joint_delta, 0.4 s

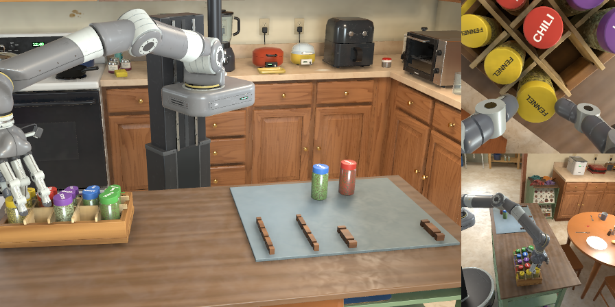R joints 63 68 -43 50 18 89 -130, 206 -725 129, 5 1 -100, 99 13 5, 38, tips 0 -33 175, 30 95 176, 0 28 177, -30 94 176. Torso joints 885. Base. Camera 1414 -1100 660, -69 63 -35, 67 74 0

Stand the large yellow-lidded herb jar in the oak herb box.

R500500501501501498501508t500495500i500500500m500505500 B500500500
